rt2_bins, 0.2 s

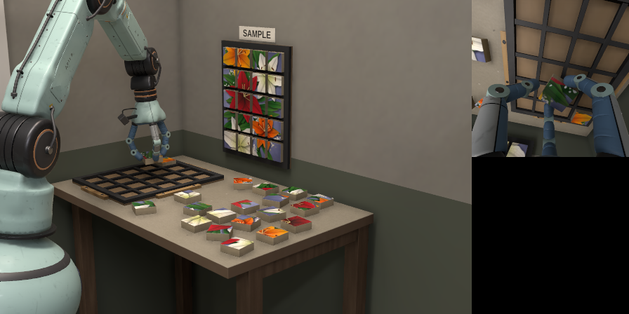R 435 238 82, 4 -7 -100, 33 94 -6, 48, tips 0 -28 145, 31 15 146, -31 14 146. Base. Camera -568 -1231 542, 64 72 -26, 75 -67 -1

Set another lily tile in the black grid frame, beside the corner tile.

0 152 168 124 125 120 160 195 128 128 128 128 128 128 128 128 128 128 128 128
